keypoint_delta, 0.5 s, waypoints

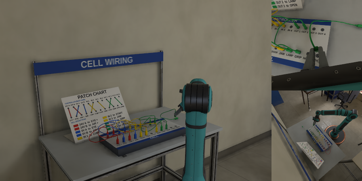R 264 562 1625, -53 76 37, 57 0 83, 11. Camera 694, 0 24 97, 100 2 0

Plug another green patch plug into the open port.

R500535485510502511498502493
